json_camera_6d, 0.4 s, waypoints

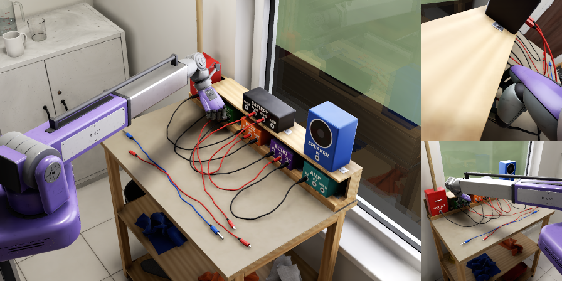R 25 -85 2039, 4 67 74, 56 60 -57, 0, tips 15 35 105, 19 58 105, 7 33 70, -8 29 64, -17 31 57. Base. Camera 2053, 0 -80 -61
{"arm": {"position": [0.025, -0.085, 2.039], "rotation": [0.827, -0.438, 0.351, 0.560, 0.600, -0.571], "gripper": 0.000, "thumb": [0.015, 0.035, 0.105], "index": [0.019, 0.058, 0.105], "middle": [0.007, 0.033, 0.070], "ring": [-0.008, 0.029, 0.064], "little": [-0.017, 0.031, 0.057]}, "base": [0.000, 0.000, 0.000]}

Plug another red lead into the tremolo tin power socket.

{"arm": {"position": [0.009, -0.092, 2.021], "rotation": [0.836, -0.429, 0.342, 0.546, 0.604, -0.580], "gripper": 0.007, "thumb": [0.017, 0.028, 0.105], "index": [0.018, 0.065, 0.105], "middle": [0.006, 0.036, 0.084], "ring": [-0.008, 0.031, 0.072], "little": [-0.018, 0.032, 0.070]}, "base": [0.000, 0.000, 0.000]}
